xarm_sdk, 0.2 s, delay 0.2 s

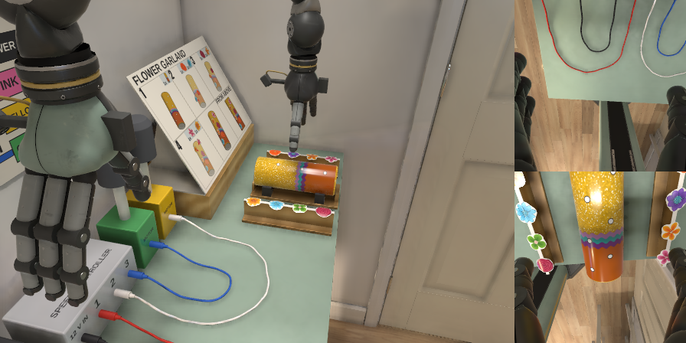R 415 -399 182, 0 0 -100, 1 -100 0, 126, tips 0 -76 145, 23 100 131, 0 74 147, -23 100 131. L 537 159 307, 0 0 -100, 0 -100 0, 126, tips 0 76 145, 23 -74 147, 0 -74 147, -23 -74 147. Base. Camera 310 404 556, 21 -83 -52, -97 -25 0
right.set_servo_cartesian([415.3, -398.9, 182.0, -179.8, 0.0, 0.5])
right.set_gripper_position(850)
right.move_thumb(0.0, -75.8, 144.9)
right.move_index(23.0, 100.3, 131.3)
right.move_middle(0.0, 73.6, 146.7)
right.move_ring(-23.0, 100.3, 131.3)
left.set_servo_cartesian([536.7, 158.7, 307.5, -179.9, 0.1, 0.0])
left.set_gripper_position(850)
left.move_thumb(0.0, 75.8, 144.9)
left.move_index(23.0, -74.1, 146.5)
left.move_middle(0.0, -74.1, 146.5)
left.move_ring(-23.0, -74.1, 146.5)
base.move(0.0, 0.0, 0.0)

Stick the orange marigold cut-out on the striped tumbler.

right.set_servo_cartesian([416.7, -400.3, 154.8, -179.8, 0.0, 0.5])
right.set_gripper_position(787)
right.move_thumb(0.0, -66.7, 145.1)
right.move_index(23.0, 102.4, 129.1)
right.move_middle(0.0, 64.8, 146.8)
right.move_ring(-23.0, 102.7, 129.0)
left.set_servo_cartesian([536.7, 158.8, 307.4, -180.0, 0.2, 0.0])
base.move(0.0, 0.1, 0.0)
